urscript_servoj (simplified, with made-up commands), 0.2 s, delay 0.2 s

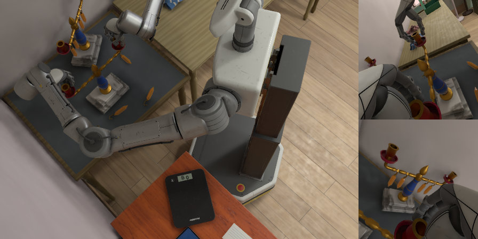R joints 69 42 -73 123 42 -105 111, 605 -87 296, 0 0 -100, 93 -37 0, 38, tips 14 24 134, 25 78 136, 6 78 135, -11 78 132. L joints 69 45 -51 70 108 -81 -61, 725 190 297, 0 0 -100, 11 99 0, 37, tips 14 -24 134, 25 -77 136, 7 -77 135, -11 -78 132. Torso joints 810. Base. Camera -29 705 1702, 17 -34 -92, -95 -31 -7
right: servoj([1.1983, 0.7299, -1.2687, 2.1531, 0.7353, -1.8295, 1.9383])
right: rq_move(163)
right: set_thumb([0.014, 0.024, 0.134])
right: set_index([0.025, 0.078, 0.136])
right: set_middle([0.006, 0.078, 0.135])
right: set_ring([-0.011, 0.078, 0.132])
left: servoj([1.2014, 0.7785, -0.8910, 1.2220, 1.8878, -1.4107, -1.0718])
left: rq_move(163)
left: set_thumb([0.014, -0.024, 0.134])
left: set_index([0.025, -0.077, 0.136])
left: set_middle([0.007, -0.077, 0.135])
left: set_ring([-0.011, -0.078, 0.132])
set_torso([0.810])
set_base([0.000, 0.000, 0.0000])

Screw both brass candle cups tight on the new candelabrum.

right: servoj([1.1734, 0.9041, -1.2860, 2.2081, 0.7112, -1.3594, 1.3995])
right: rq_move(162)
right: set_thumb([0.015, 0.024, 0.134])
right: set_middle([0.006, 0.077, 0.135])
left: servoj([1.1197, 0.9337, -0.9704, 1.5867, 1.5826, -1.0439, -0.3011])
left: rq_move(162)
left: set_thumb([0.014, -0.023, 0.134])
set_torso([0.812])
set_base([0.000, 0.000, -0.0001])
